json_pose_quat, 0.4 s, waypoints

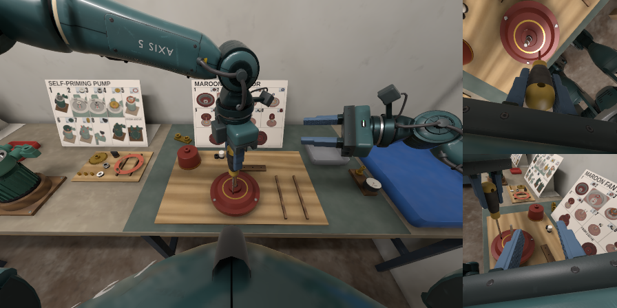R 443 -191 1091, 38 88 -28, 90 -29 32, 50. L 385 -6 1047, 0 0 -100, -91 -41 0, 32. Base. Head 0 45. Camera 111 0 1336, 71 0 -70, 0 -100 0
{"right": {"position": [0.443, -0.191, 1.091], "rotation": [0.240, -0.587, -0.545, -0.548], "gripper": 0.050}, "left": {"position": [0.385, -0.006, 1.047], "rotation": [0.000, 0.839, -0.544, -0.001], "gripper": 0.032}, "base": [0.000, 0.000, 0.000], "head": [0.001, 0.779]}

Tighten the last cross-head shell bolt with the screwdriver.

{"right": {"position": [0.443, -0.190, 1.091]}, "left": {"position": [0.386, -0.046, 1.047], "rotation": [0.001, 0.989, -0.148, -0.002], "gripper": 0.018}}
